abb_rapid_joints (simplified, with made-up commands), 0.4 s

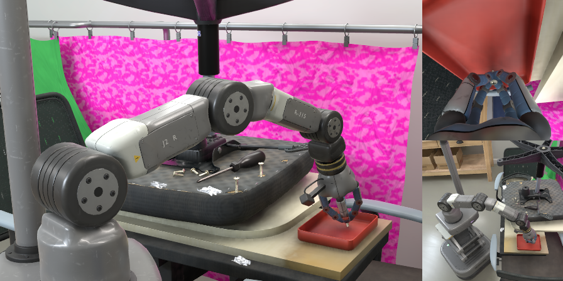R joints -27 67 46 0 45 -42, 568 282 48, 34 17 -93, 30 91 28, 0, tips 0 -5 123, 7 0 123, 0 9 124, -7 0 123. Torso joints 16. Camera 4 -882 533, 22 94 -24, 97 -24 -2
MoveAbsJ [-27.2,67.5,45.7,0.0,44.5,-42.4], v10, fine, tool0;
g_MoveTo 0.2;
Set_thumb [0.0,-4.9,122.6];
Set_index [6.9,0.0,122.7];
Set_middle [0.0,8.6,123.6];
Set_ring [-6.5,0.0,122.7];
Set_torso [15.9];

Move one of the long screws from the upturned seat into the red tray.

MoveAbsJ [-27.1,68.2,44.8,0.0,45.0,-42.5], v10, fine, tool0;
g_MoveTo 2.0;
Set_thumb [0.0,-7.1,122.7];
Set_index [9.1,0.0,122.8];
Set_middle [0.0,10.9,123.7];
Set_ring [-8.7,0.0,122.7];
